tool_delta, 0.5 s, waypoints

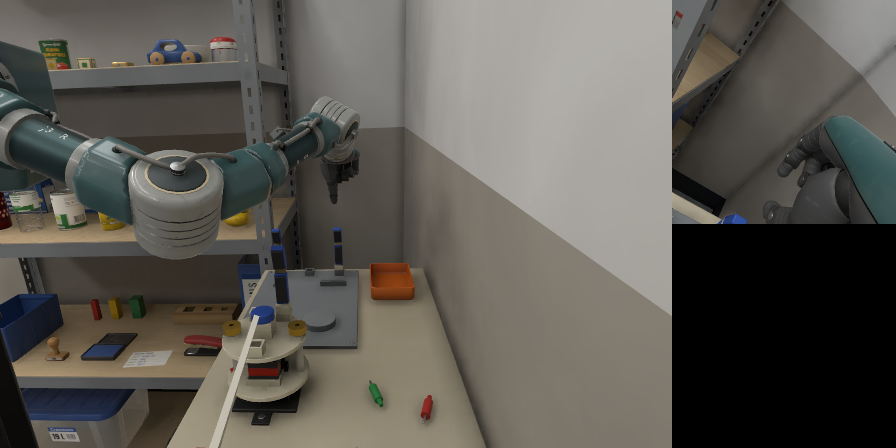R -12 198 861, 2 96 29, 6 -29 96, 14, tips 15 27 124, 15 68 126, 6 43 74, -10 40 66, -21 39 60. Base. Camera 397, -1 30 95, 100 4 0

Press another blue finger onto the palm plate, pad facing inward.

R498474581499499500499t500499501i500500499m500500500r500500500l500500500 B500500500
